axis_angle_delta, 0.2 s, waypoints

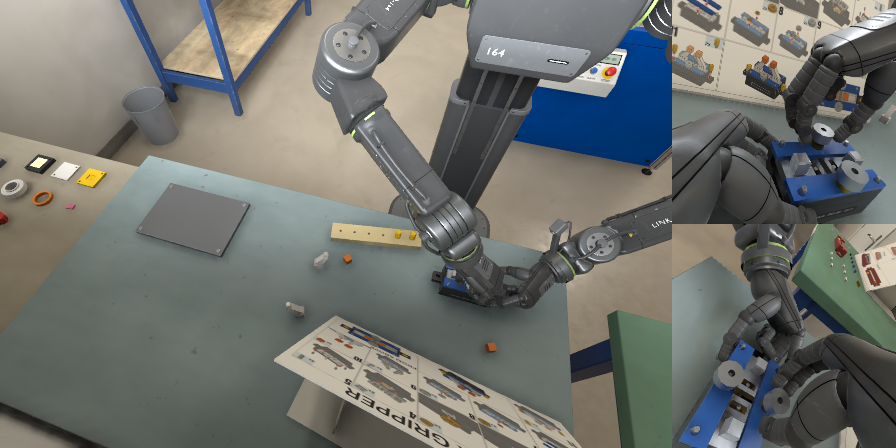R 536 -3 63, 0 -2 -100, 16 99 -2, 27, tips 13 20 104, 20 60 106, 5 60 106, -8 34 55, -18 33 50. L 511 34 30, 0 -85 -53, -100 0 0, 35, tips 13 -8 105, 13 -73 105, 5 -37 52, -8 -36 47, -18 -36 43. Base. Camera 855 -163 677, -52 -17 -84, -30 95 -1

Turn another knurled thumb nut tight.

right position: -0.1 0.1 0.0; rotation: 0.02 0.01 1.00 31.4; gripper: 2.7; thumb: 0.0 0.0 0.0; middle: 0.0 0.0 0.0; ring: 0.0 0.0 0.0; little: 0.0 0.0 0.0
left position: 0.0 0.0 0.0; rotation: -0.91 -0.06 -0.41 0.1; gripper: 2.0; thumb: 0.1 -1.7 -0.2; index: 0.1 1.8 -0.1; middle: 0.0 0.0 0.0; ring: 0.0 0.0 0.0; little: 0.1 0.1 0.0
base: 0.0 0.0 0.0
